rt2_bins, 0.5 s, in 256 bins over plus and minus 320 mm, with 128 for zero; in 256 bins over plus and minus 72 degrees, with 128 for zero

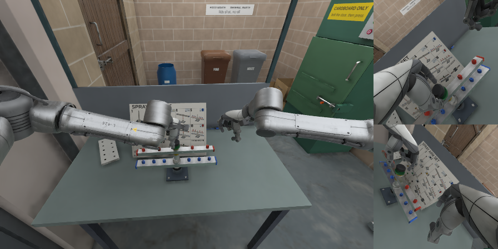R 626 -210 243, 1 1 -100, 88 47 1, 29, tips 15 19 122, 17 81 123, 7 47 80, -11 43 71. L 636 14 214, -1 -1 -100, -97 25 1, 29, tips 13 -19 134, 17 -82 135, 7 -47 80, -11 -44 71. Base. Head -4 37. Camera 143 -6 673, 80 -5 -60, -6 -100 0

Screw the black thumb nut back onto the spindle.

0 128 128 128 128 128 128 183 128 128 128 128 128 128 128 128 128 128 128 128 128 128 128 128 127 196 207 128 125 128 128 131 128 128 128 128 128 128 128 128 128 128 128 128
